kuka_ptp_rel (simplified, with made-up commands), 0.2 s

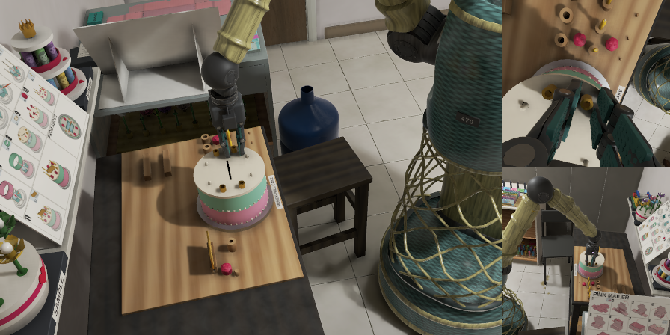R joints 160 14 -16 116 -12 -41 -60, 607 -440 151, 0 -1 -100, -76 65 0, 24. Torso joints 520. Camera 1337 366 1104, -50 -52 -69, -64 76 -11

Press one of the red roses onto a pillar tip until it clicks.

PTP_REL {A1 1.07, A2 -0.17, A3 -0.16, A4 -0.33, A5 0.13, A6 -1.39, A7 0.01}
